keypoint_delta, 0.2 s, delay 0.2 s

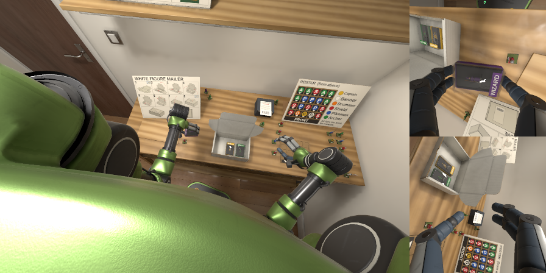R 364 704 255, -42 56 72, -23 -83 51, 50, tips 0 -34 146, 12 33 146, -12 33 147. L -87 860 397, 42 91 1, -91 42 8, 79, tips 0 48 145, 12 -48 147, -12 -48 147. Base. Head 22 67. Camera 999, 0 92 39, 100 0 0

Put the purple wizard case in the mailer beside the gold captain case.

R500500500501504498499497503t500500500i500500500m500500500 L600496501509493511424523398t500474497i500522498m500522498 B500500500
